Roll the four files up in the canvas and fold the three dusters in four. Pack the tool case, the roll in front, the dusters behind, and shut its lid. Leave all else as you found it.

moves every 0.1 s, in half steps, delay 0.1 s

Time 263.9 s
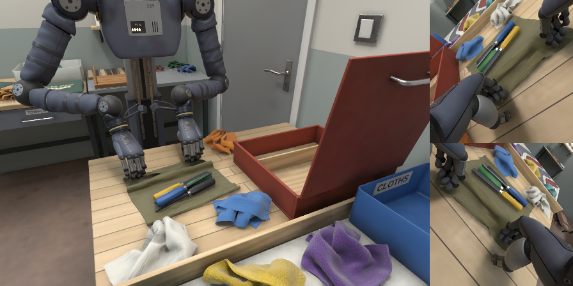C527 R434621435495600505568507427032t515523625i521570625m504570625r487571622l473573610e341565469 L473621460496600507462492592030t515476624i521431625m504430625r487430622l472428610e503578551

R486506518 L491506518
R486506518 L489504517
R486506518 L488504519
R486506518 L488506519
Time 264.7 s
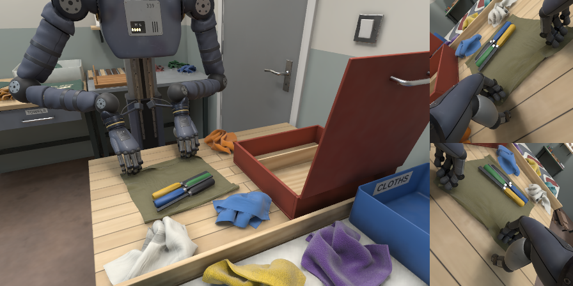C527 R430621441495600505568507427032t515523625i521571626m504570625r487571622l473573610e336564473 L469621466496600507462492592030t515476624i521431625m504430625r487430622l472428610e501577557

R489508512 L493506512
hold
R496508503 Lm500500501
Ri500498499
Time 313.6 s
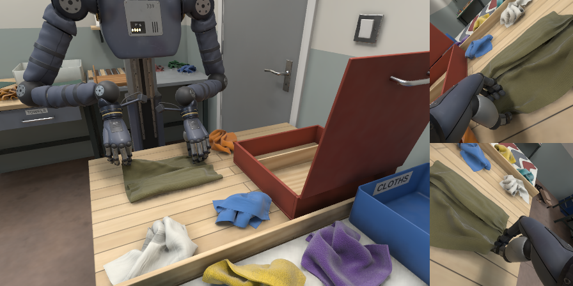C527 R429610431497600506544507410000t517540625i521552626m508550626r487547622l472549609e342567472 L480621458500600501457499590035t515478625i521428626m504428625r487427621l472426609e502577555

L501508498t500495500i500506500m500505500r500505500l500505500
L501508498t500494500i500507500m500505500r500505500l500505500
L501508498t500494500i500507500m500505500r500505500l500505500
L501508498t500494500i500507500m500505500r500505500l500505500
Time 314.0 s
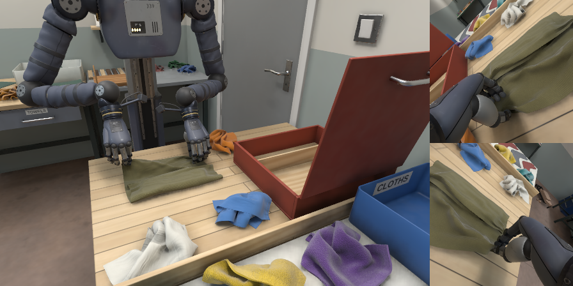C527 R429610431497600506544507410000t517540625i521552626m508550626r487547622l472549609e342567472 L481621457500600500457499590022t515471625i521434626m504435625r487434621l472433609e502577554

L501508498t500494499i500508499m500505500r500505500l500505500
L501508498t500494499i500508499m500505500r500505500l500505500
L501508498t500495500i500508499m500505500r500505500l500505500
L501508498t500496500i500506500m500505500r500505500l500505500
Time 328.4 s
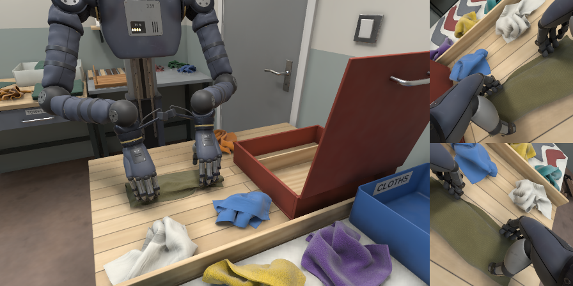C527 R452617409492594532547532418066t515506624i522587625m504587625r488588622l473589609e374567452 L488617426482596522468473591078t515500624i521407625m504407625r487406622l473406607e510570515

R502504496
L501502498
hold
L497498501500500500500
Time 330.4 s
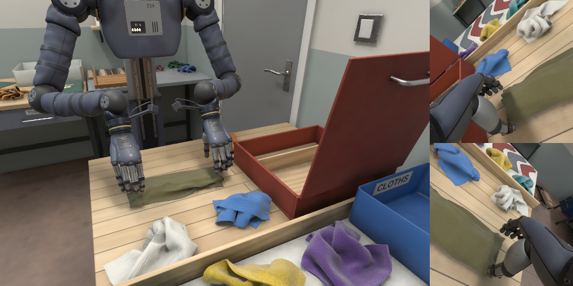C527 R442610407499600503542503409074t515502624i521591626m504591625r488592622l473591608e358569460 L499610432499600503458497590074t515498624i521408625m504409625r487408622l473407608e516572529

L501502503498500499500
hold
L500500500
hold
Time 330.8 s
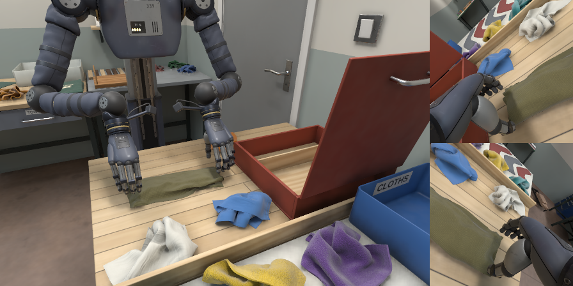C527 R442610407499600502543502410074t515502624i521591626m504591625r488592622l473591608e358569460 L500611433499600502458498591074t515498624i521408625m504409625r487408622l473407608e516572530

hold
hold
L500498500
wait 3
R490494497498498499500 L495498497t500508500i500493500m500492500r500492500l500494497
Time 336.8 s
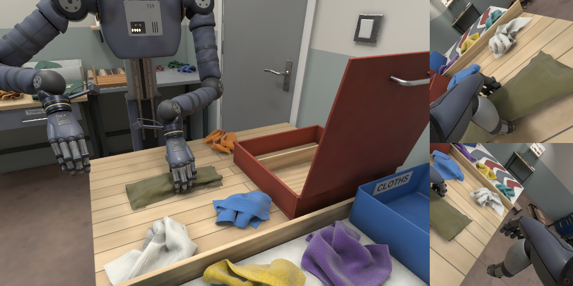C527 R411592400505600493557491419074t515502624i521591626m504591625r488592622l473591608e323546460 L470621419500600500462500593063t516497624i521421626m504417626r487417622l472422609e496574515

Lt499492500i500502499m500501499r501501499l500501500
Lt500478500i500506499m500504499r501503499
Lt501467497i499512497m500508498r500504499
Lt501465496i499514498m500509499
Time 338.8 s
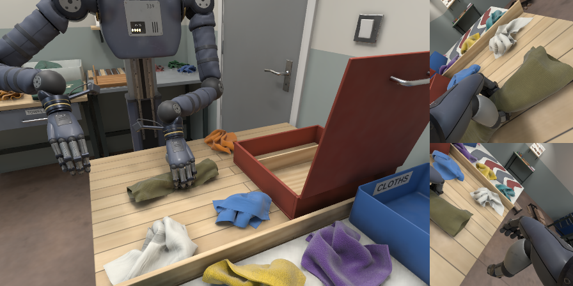C527 R411592400505600493557491419074t515502624i521591626m504591625r488592622l473591608e323546460 L471621419500600499462501592020t516474624i521440625m504437625r488427621l473429610e496574515

L501504503t499499500i500501500r500499500
Lt499500500
hold
hold
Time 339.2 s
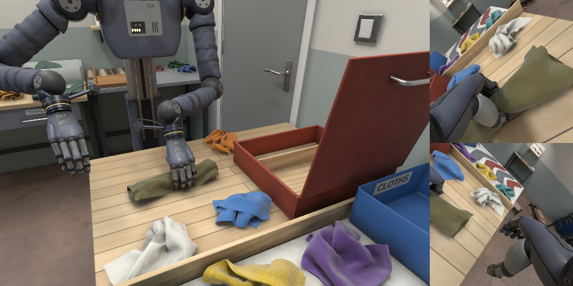C527 R411592400505600493557491419074t515502624i521591626m504591625r488592622l473591608e323546460 L471621419500600500462500592021t516475624i521440625m504437625r488426621l473429610e496574515

hold
hold
hold
hold
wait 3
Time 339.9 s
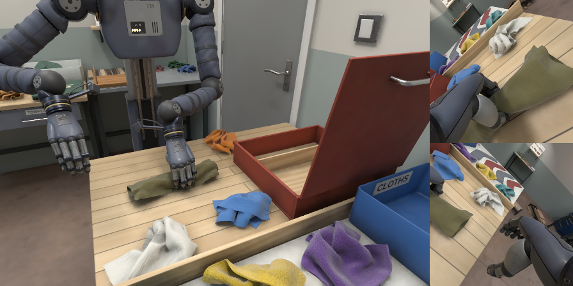C527 R411592400505600493557491419074t515502624i521591626m504591625r488592622l473591608e323546460 L471621419500600500462500592021t516475624i521440625m504437625r488426621l473429610e496574515

hold
Lt500493499i500504499m500501500
Lt501484496i500509497m500504499r500501500
Lt502474492i500514495m501507498r500503500l500501500
Lt502472490i499516494m501507497
L499502502i499516494r500503500
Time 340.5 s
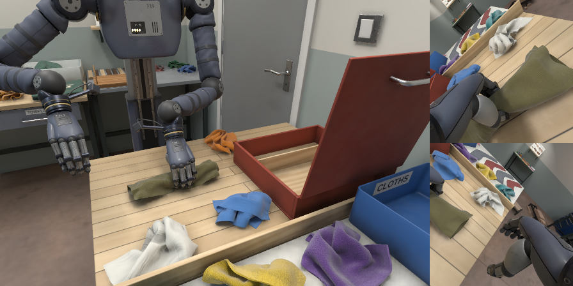C527 R411592400505600493557491419074t515502624i521591626m504591625r488592622l473591608e323546460 L471621419500600500462500592013t517469623i521440625m504441624r488427621l473429610e496574515

Li499516494m500504498r500503500
L499502502l500502500
Lm500503500r500503500
Li500513495r500503500
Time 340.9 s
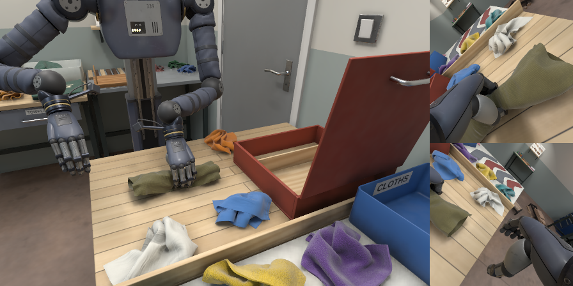C527 R411592400505600493557491419074t515502624i521591626m504591625r488592622l473591608e323546460 L471622419500600500462500592002t517461621i520444624m504444623r488431621l473430610e496574516

L500502500t501483493i500514495
Lm500503499r500503500
Li499514495m500504499
Lt500482493r500503499
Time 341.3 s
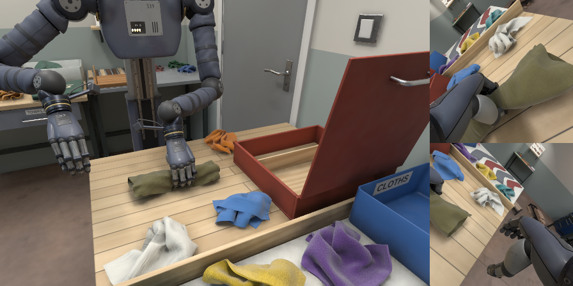C527 R411592400505600493557491419074t515502624i521591626m504591625r488592622l473591608e323546460 L471622419500600500462500592001t518461621i522445624m504445623r488434621l473430610e496574516

Li498514495
Lt500481492r500502500
Li498515495m500504499
L502504501
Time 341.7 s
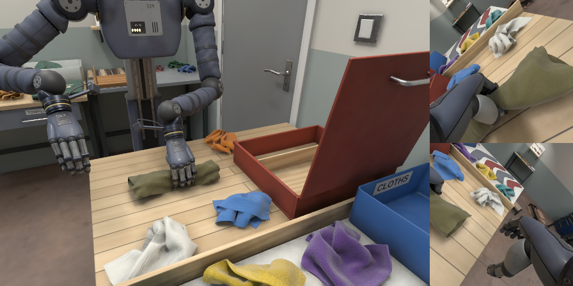C527 R411592400505600493557491419074t515502624i521591626m504591625r488592622l473591608e323546460 L470622419500600500462500593001t517462622i520446625m504446623r488437621l473430610e496574515

L502504501t501480492i500515494r500502500l500502499
Li501516494
Lm500504499r500502500
Lr500502500
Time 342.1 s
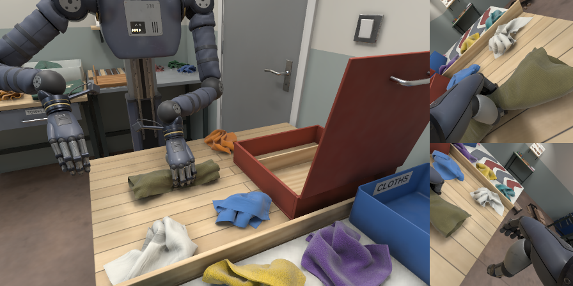C527 R411592400505600493557491419074t515502624i521591626m504591625r488592622l473591608e323546460 L471622419500600500462500592000t517462622i523447625m504447624r488438621l473431609e496574516

Li496513494
Lt501480492i496512495r500502500
Lt501482494m500503499
Lt502484494i499511496m500502499
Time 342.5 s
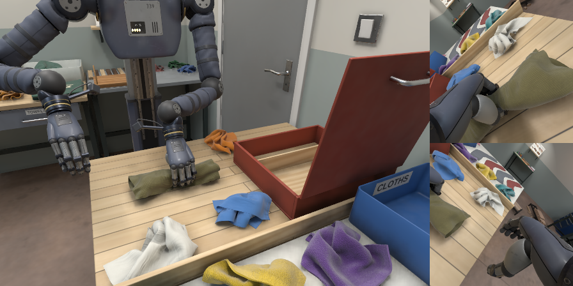C527 R411592400505600493557491419074t515502624i521591626m504591625r488592622l473591608e323546460 L470622419500600500462500593000t515463622i521448625m504448624r488441621l473432609e496574516

Lt502485495r500501500
Lt501486496i499510497
Lt501487496m500501499
Lt501488496i500509497
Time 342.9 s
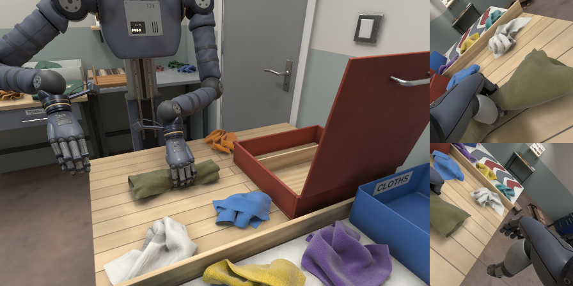C527 R411592400505600493557491419074t515502624i521591626m504591625r488592622l473591608e323546460 L470622419500600500462500593001t515464623i520448625m504448624r488441621l473432609e496574516

Lt501489497m500501500
Lt501491497i500507497
Lt501491498i500507498m500500501
Lt501492498i500506498
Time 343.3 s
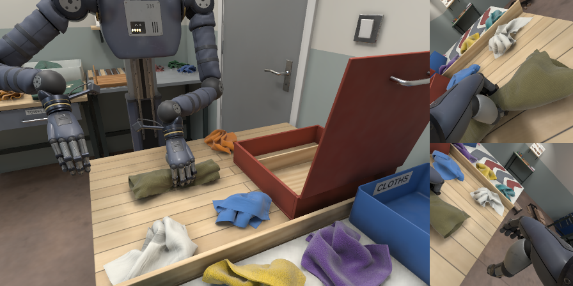C527 R411592400505600493557491419074t515502624i521591626m504591625r488592622l473591608e323546460 L470622419500600500462500593001t515464623i521448625m504448624r488442621l473432609e496574516

hold
Lt501492498l500500501
R501500498 Lt500494499i499505499r500499500
Lt500495499i499504499m500499500
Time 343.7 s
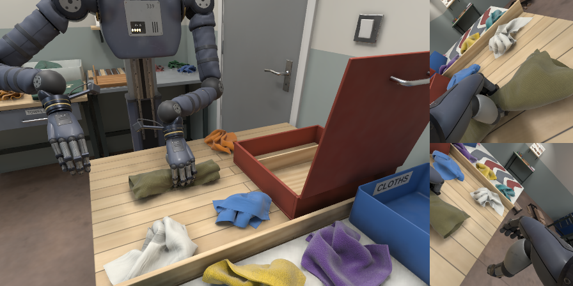C527 R411592400505600493557491419074t515502624i521591626m504591625r488592622l473591608e323546460 L471622419500600500462500592003t515466624i521448625m504448625r488441621l473431609e496574516

Lt500495499
Lt500495499i500503499
Lt500496499r500499500
Lt500497499
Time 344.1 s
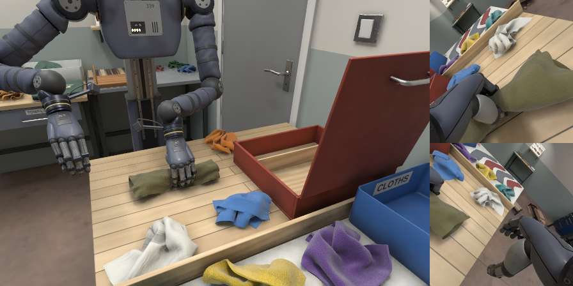C527 R411592400505600493557491419074t515502624i521591626m504591625r488592622l473591608e323546460 L470621419500600500462500593004t515467624i521448626m504447625r488440621l473432610e496574516

Li500502499
Lr500499501
Lt500495499i500503499
Lt500492498i499505499m500501500
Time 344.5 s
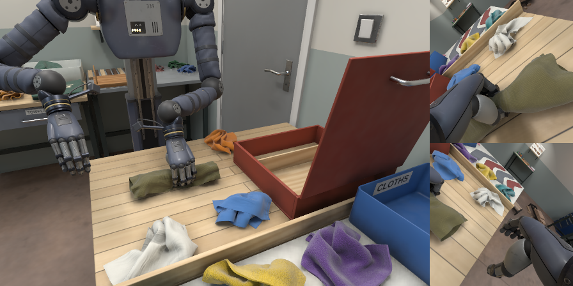C527 R411592400505600493557491419074t515502624i521591626m504591625r488592622l473591608e323546460 L471622419500600500462500592005t515467624i521448625m504447625r488439622l473432610e496574515

Lt500490498r500501499
Lr500502499
Lt501492498
Lt501493498r500499500
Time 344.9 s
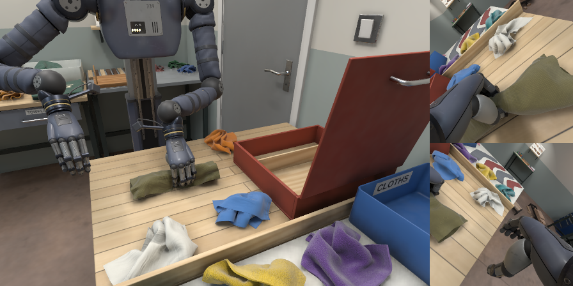C527 R411592400505600493557491419074t515502624i521591626m504591625r488592622l473591608e323546460 L470621419500600500462500593004t515467625i521449626m504447625r488441621l473432610e496574515

Lt501494499i500504499
Lt500495499i500503499
hold
Lt500496499r500499500
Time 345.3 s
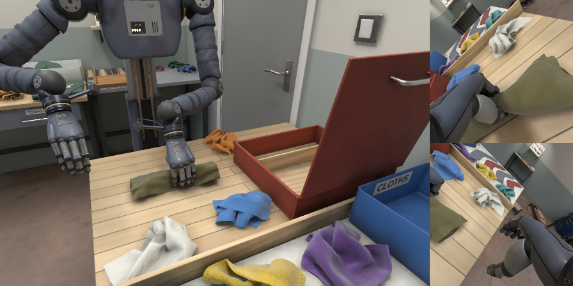C527 R411592400505600493557491419074t515502624i521591626m504591625r488592622l473591608e323546460 L470621419500600500462500593005t515468625i521448626m504447625r488439621l473432610e496574515

Li500503499
hold
hold
L501502503r500499500
L501496503
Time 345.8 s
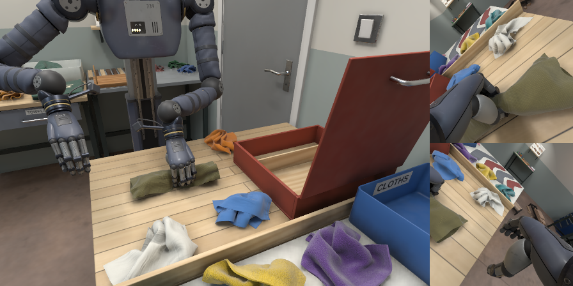C527 R411592400505600493557491419074t515502624i521591626m504591625r488592622l473591608e323546460 L470621419500600500462500592005t515468625i521449626m504447625r488438621l473432610e496574515

L502488501t500496499i500502499
L500478500
L500472500r500499500
L500472500
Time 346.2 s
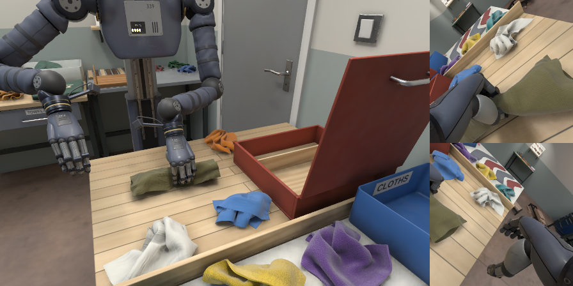C527 R412592400505600493557492419074t515502624i521591626m504591625r488592622l473591608e323546460 L471618419500600500462500592007t514470625i521450626m504447625r488437621l473432610e496574515

L501474498
L501476498
L498480499r500499500
L498484499
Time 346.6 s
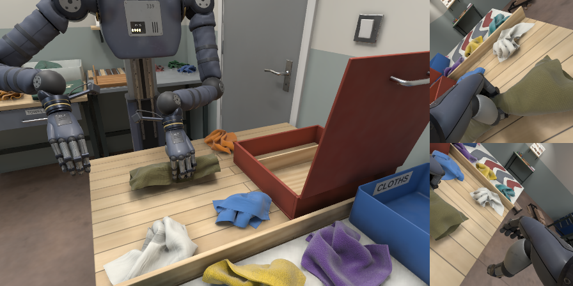C527 R412592400505600493557491419074t515502624i521591626m504591625r488592622l473591608e323546460 L470613419500600500462500592007t514470625i521450626m504447625r488436621l473432610e497574515

hold
hold
Lr500499500
hold
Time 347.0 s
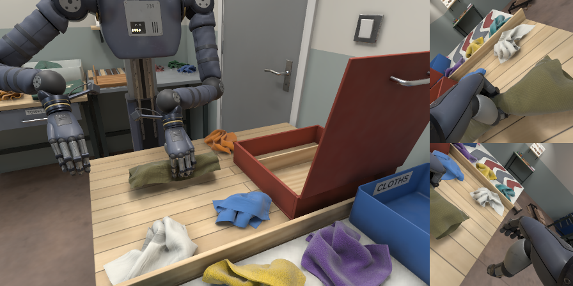C527 R411592400505600493557491419074t515502624i521591626m504591625r488592622l473591608e323546460 L470613419500600500462500592007t514470625i521450626m504447625r487435621l473432610e497574514

hold
hold
Lr500499500
hold
hold
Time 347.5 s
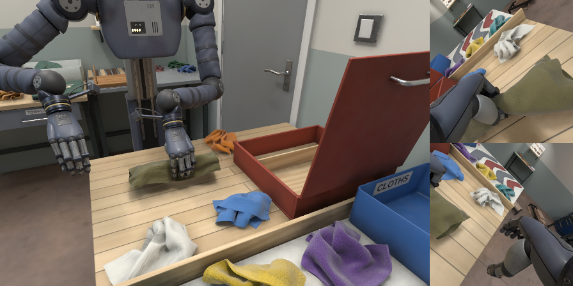C527 R411592400505600493557491419074t515502624i521591626m504591625r488592622l473591608e323546460 L470613419500600500462500592007t514470625i521450626m504447625r487434621l473432610e497574514

hold
Lr500499500
hold
hold
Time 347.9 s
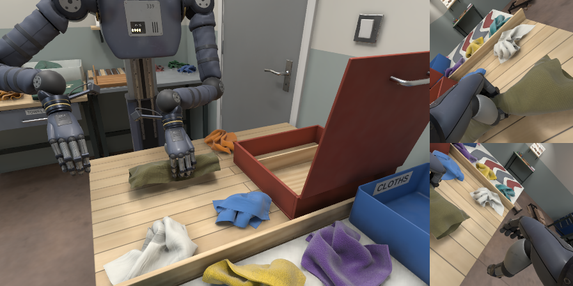C527 R411592400505600493557491419074t515502624i521591626m504591625r488592622l473591608e323546460 L470613419500600500462500592007t514470625i521450626m504447625r487433621l473432610e497574514

L504486502
L507470504
L510454503
L513444505
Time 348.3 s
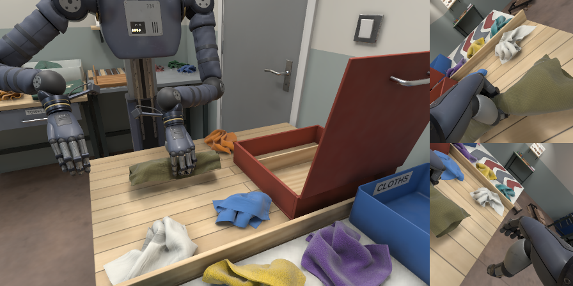C527 R411592400505600493557491419074t515502624i521591626m504591625r488592622l473591608e323546460 L472607420500600500462500592007t514470625i521450626m504447625r487433621l473432610e498574514

L517440507502498501500
L522442509e521490491
L532448512e537488495
L542458515500498500500e555484499
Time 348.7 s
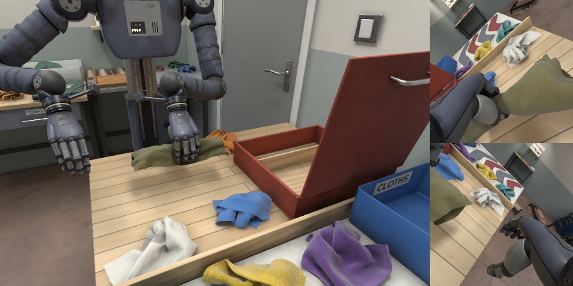C527 R411592400505600493557491419074t515502624i521591626m504591625r488592622l473591608e323546460 L477595421500600500461499592007t514470625i521450626m504447625r487433621l473432610e503572513

L550474522e555486511
L556486523500498500500
L557494525e527502535
L557498525500498500500
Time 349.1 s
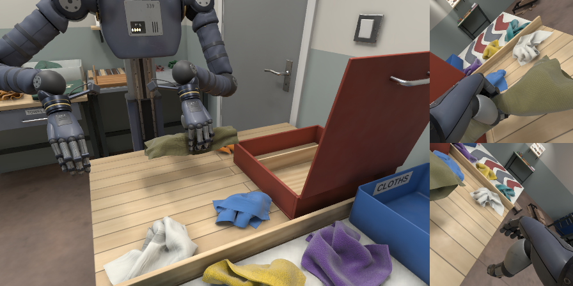C527 R412592400505600493557492419074t515502624i521591626m504591625r488592622l473591608e323546460 L488592426500600500460500592007t514470625i521450626m504447625r487433621l473432610e512570517

L557498525500498500500
L557498525500498500500
L558498524
L558498524502498501500
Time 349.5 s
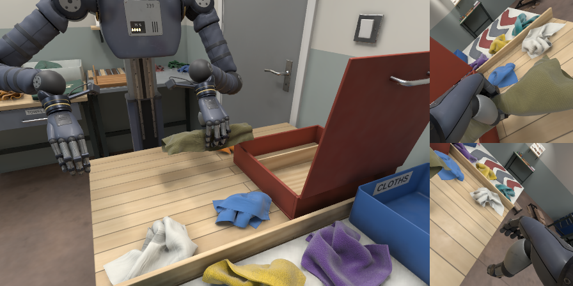C527 R412592400505600493557492419074t515502624i521591626m504591625r488592622l473591608e323546460 L500592432500600500459500591007t514470625i521450626m504447625r487433621l473432610e519570525

L558498524500496500500
L557498525
L555498524
L558496524500498500500
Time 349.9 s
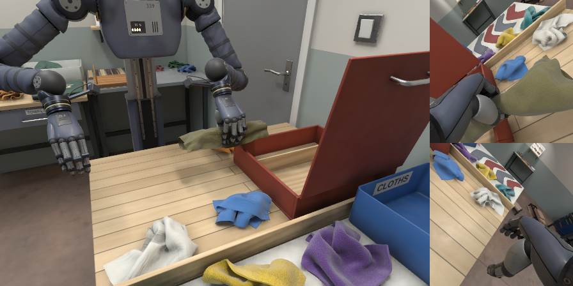C527 R411592400505600493557491419074t515502624i521591626m504591625r488592622l473591608e323546460 L512592437500600500457500590007t514470625i521450626m504447625r487433621l473432610e525567533

L557498525
L557498525502498501500
L557498525
L557498525501498498500
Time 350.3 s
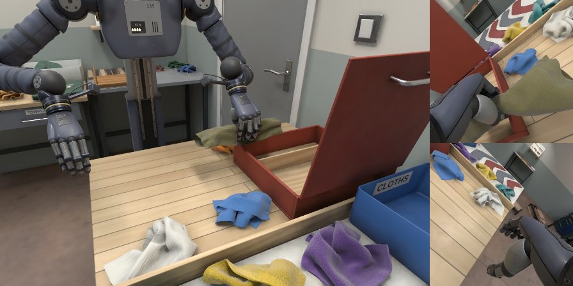C527 R412592400505600493557491419074t515502624i521591626m504591625r488592622l473591608e323546460 L523592441499600500456499590007t514470625i521450626m504447625r487433621l473432610e531564540

L557498525501496498500e530478534
L556498523
L558498524500498500500
L557498525
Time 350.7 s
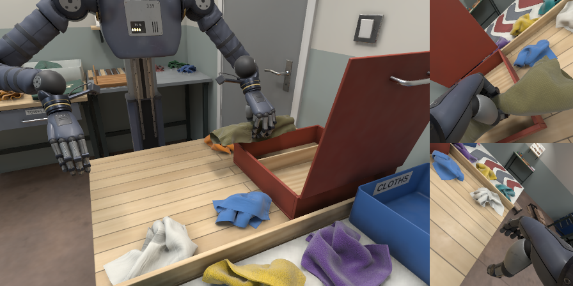C527 R412592400505600493557491419074t515502624i521591626m504591625r488592622l473591608e323546460 L535592447500600501454499589007t514470625i521450625m504447625r487433621l473432610e537560548

L557496525500498500500
L557498525
L558498524500498500500
L558498524500496500500
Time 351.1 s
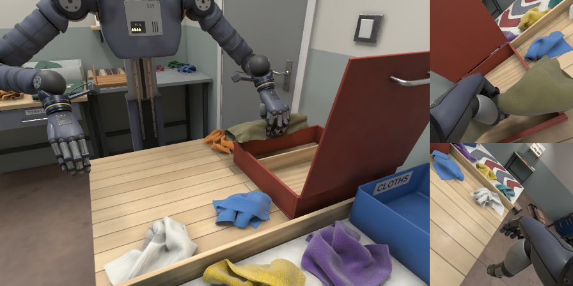C527 R412592400505600493557491419074t515502624i521591626m504591625r488592622l473591608e323546460 L549592453500600501453499588007t514470625i521450625m504447625r487433621l473432610e541555554

L556498523
L555502524
L552514525
L547522522
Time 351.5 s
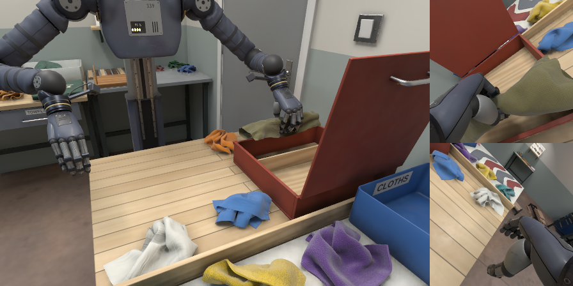C527 R412592400505600493557491419074t515502624i521591626m504591625r488592622l473591608e323546460 L561593458500600500452500588007t514470625i521450625m504447625r487433621l473432610e544550559

L536524517500498500500
L526518511
L511510506
hold
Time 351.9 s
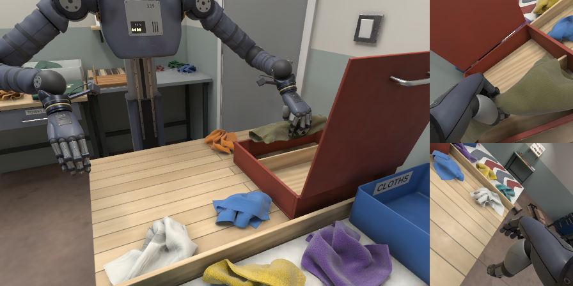C527 R412592400505600493557492419074t515502624i521591626m504591625r488592622l473591608e323546460 L567597461500600500451500587007t514470625i521450625m504447625r487433621l473432610e544549562

hold
L499498502
hold
L500498500
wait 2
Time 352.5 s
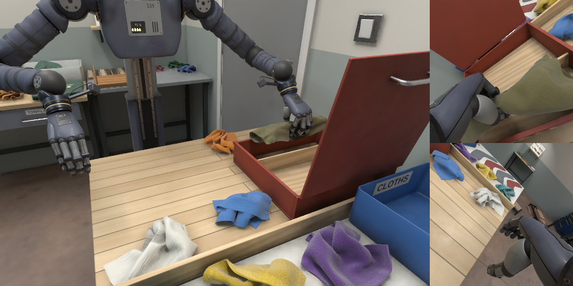C527 R412592400505600493557491419074t515502624i521591626m504591625r488592622l473591608e323546460 L567598461500600500451500587007t514470625i521450625m504447625r487433621l473432610e544549562

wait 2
L500500500
L498504499
L499506497
L497508496
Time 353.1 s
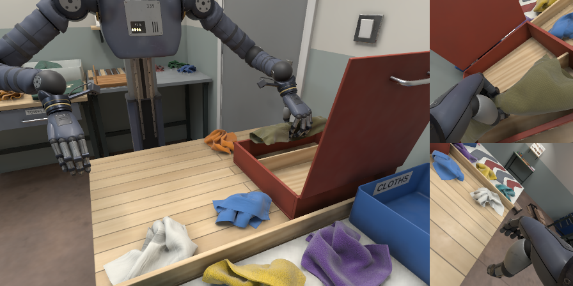C527 R412592400505600493557491419074t515502624i521591626m504591625r488592622l473591608e323546460 L567599460500600500451500587007t514470625i521450625m504447625r487433621l473432610e544550561

L498508495
L499508497
L499508497
L498510499
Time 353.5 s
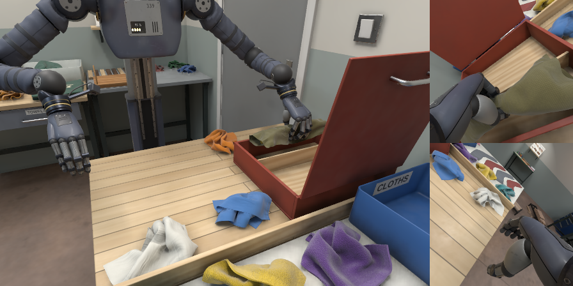C527 R412592400505600493557491419074t515502624i521591626m504591625r488592622l473591608e323546460 L567601460500600500451499587007t514470625i521450625m504447625r487433621l473432610e543551560

L500510500
L500510500
L499510502
L499508502
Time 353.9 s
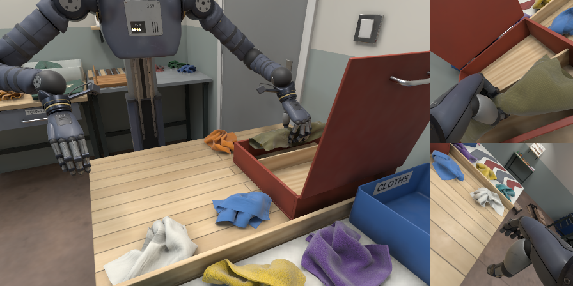C527 R412592400505600493557492419074t515502624i521591626m504591625r488592622l473591608e323546460 L567603459500600500451500587007t514470625i521450625m504447625r487433621l473432610e542552560

L498508504
L496508503
L495508504
L497508505
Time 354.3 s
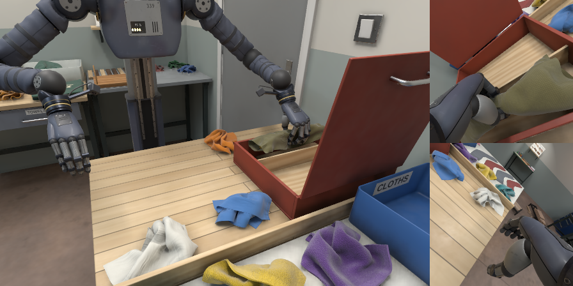C527 R412592400505600493557492419074t515502624i521591626m504591625r488592622l473591608e323546460 L566606460500600500451500587007t514470625i521450625m504447625r487433621l473432610e541553561

L497508505
L497508505
L498510504
L499510502
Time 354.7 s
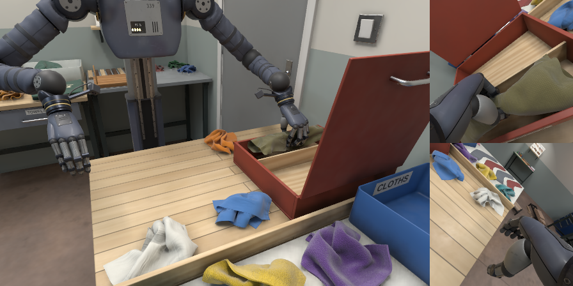C527 R412592400505600493557491419074t515502624i521591626m504591625r488592622l473591608e323546460 L566608461500600500451500587007t514470625i521450625m504447625r487433621l473432610e541553561

L500510500
L500508500
L500508500
L500508500
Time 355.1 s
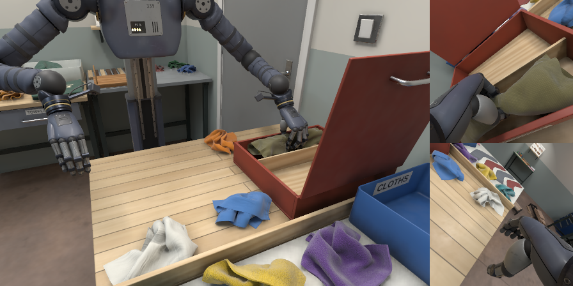C527 R412592400505600493557491419074t515502624i521591626m504591625r488592622l473591608e323546460 L566611461500600500451499587007t514470625i521450625m504447625r487433621l473432610e540554561

L500510500
L501510498
L500510500
L500508500
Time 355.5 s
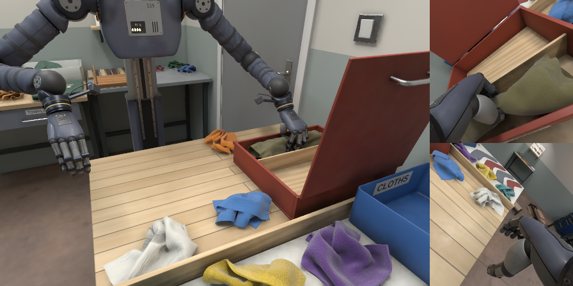C527 R412592400505600493557491419074t515502624i521591626m504591625r488592622l473591608e323546460 L566613461500600500451500587007t514470625i521450625m504447625r487433621l473432610e539555560

L498510499
L498508499
L500508500
L499510502
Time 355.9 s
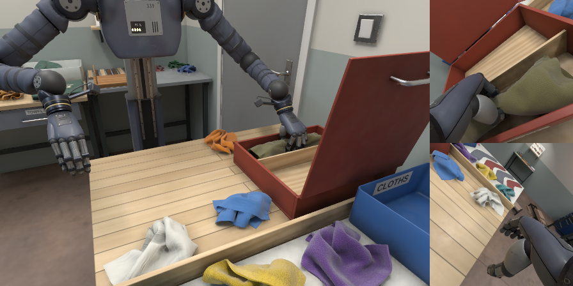C527 R412592400505600493557491419074t515502624i521591626m504591625r488592622l473591608e323546460 L566616461500600500451500587007t514470625i521450625m504447625r487433621l473432610e538556560

L499508502
L499506502
L500502500
hold
